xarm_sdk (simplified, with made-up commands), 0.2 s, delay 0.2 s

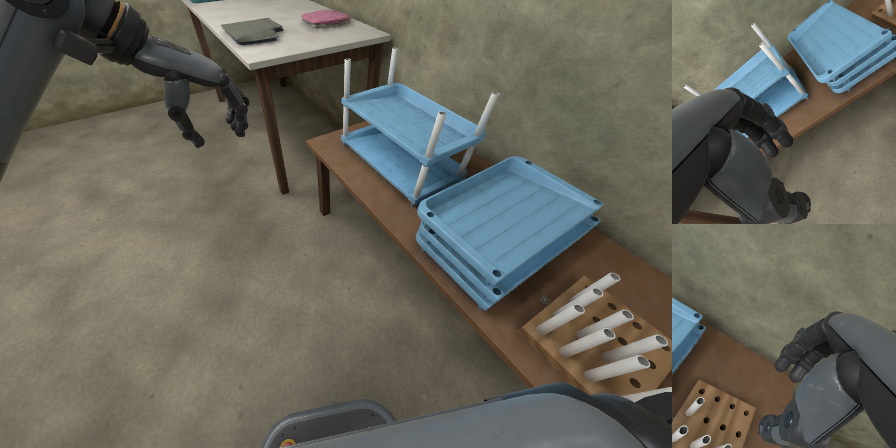R 255 -635 1065, 0 0 -100, 26 -97 0, 45, tips 16 16 123, 26 78 124, 6 78 125, -13 41 66. L 539 105 994, 0 0 -100, -42 91 0, 47, tips 17 -15 123, 26 -78 124, 6 -79 124, -15 -78 121. Base. Head -10 50. Camera 125 -13 1226, 63 -11 -77, -17 -98 0
right.set_servo_cartesian([254.8, -635.1, 1064.9, 180.0, -0.2, 15.2])
right.set_gripper_position(399)
right.move_thumb(16.4, 16.2, 123.5)
right.move_index(26.3, 77.6, 124.3)
right.move_middle(5.6, 78.0, 124.6)
right.move_ring(-13.1, 40.5, 66.4)
left.set_servo_cartesian([538.9, 105.2, 994.2, 180.0, -0.1, -155.4])
left.set_gripper_position(418)
left.move_thumb(17.0, -15.0, 123.1)
left.move_index(26.4, -78.5, 124.3)
left.move_middle(5.6, -78.8, 124.1)
left.move_ring(-15.4, -78.4, 121.3)
base.move(0.0, 0.0, 0.0)
head.move(-10.0, 50.0)

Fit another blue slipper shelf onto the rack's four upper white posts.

right.set_servo_cartesian([255.9, -635.4, 1064.4, 180.0, -0.1, 15.2])
right.set_gripper_position(402)
right.move_thumb(16.9, 16.3, 123.0)
right.move_index(26.2, 77.8, 124.3)
right.move_ring(-13.3, 40.4, 65.9)
left.set_servo_cartesian([539.8, 104.9, 993.7, 179.9, -0.2, -155.4])
left.set_gripper_position(420)
left.move_thumb(17.1, -15.0, 123.1)
left.move_index(26.8, -78.2, 124.3)
left.move_middle(5.6, -79.5, 124.1)
left.move_ring(-15.3, -79.0, 121.3)
base.move(122.9, -5.8, -5.7)
